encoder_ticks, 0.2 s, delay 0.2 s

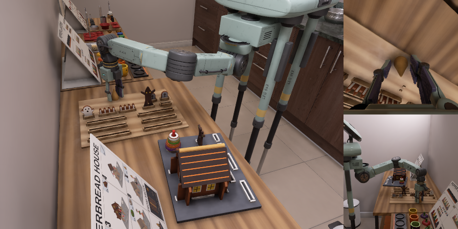R joints -12 105 92 95 75 87 -4, 656 -312 28, 0 0 -100, -98 -20 0, 48. Torso joints 575. Base. Camera 1081 579 618, -53 -61 -59, -77 64 3
1908,3244,3096,3130,2902,3035,2004,48,575,0,0,2048

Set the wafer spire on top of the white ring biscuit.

1908,3244,3095,3130,2902,3035,2004,32,575,0,0,2048
